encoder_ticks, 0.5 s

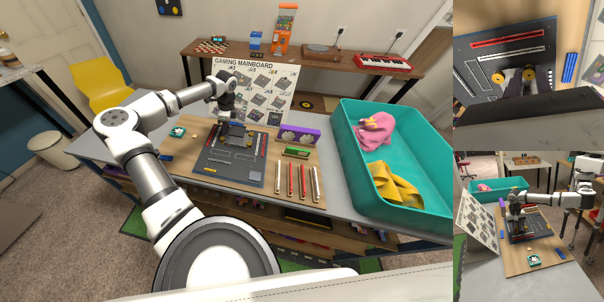R joints -41 100 92 95 81 87 53, 772 -65 885, 0 1 -100, 96 -29 0, 29. Torso joints 583. Base. Camera 246 -9 1369, 63 -7 -77, -11 -99 0
1586,3182,3100,3129,2966,3039,2653,29,583,0,0,2048

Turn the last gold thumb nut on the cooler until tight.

1587,3192,3109,3127,2956,3030,2453,19,583,0,0,2048
